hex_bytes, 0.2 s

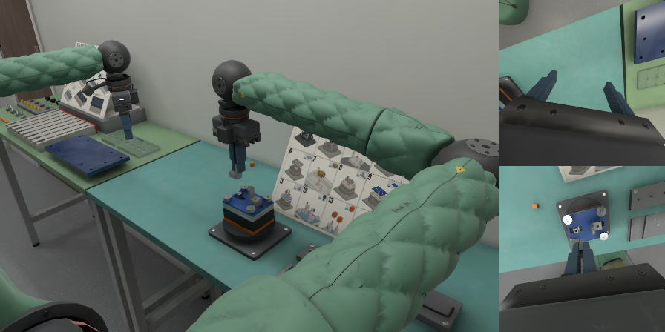R -49 439 848, 0 100 0, 73 0 -68, 6. L -377 423 1088, 0 100 0, -29 0 96, 88. Camera 1487, -2 46 89, 100 5 0

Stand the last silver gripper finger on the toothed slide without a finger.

7FF7FA85F7FA7FE80CFFF8047FF7FE80080080032F
